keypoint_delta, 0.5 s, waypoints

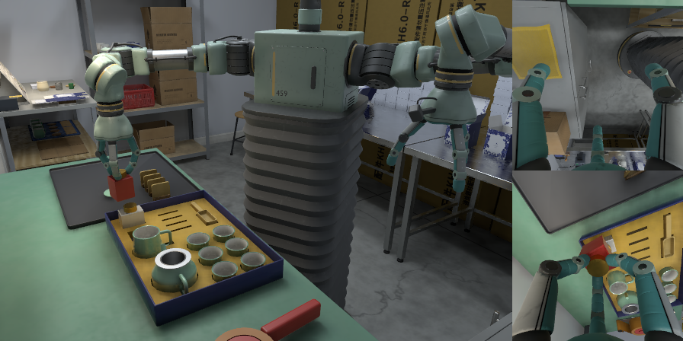R -349 388 946, 0 100 0, 94 0 -34, 28, tips 0 -21 147, 19 11 147, -20 11 146. L 344 276 702, 0 100 0, -88 0 47, 142, tips 0 82 147, 71 -41 147, -71 -41 147. Base. Camera 1456, 0 38 93, 100 0 0

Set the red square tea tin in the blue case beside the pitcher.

R559533430517500498485500499t500509496i490492495m510494496 L501500501500500499500500499 B500500500
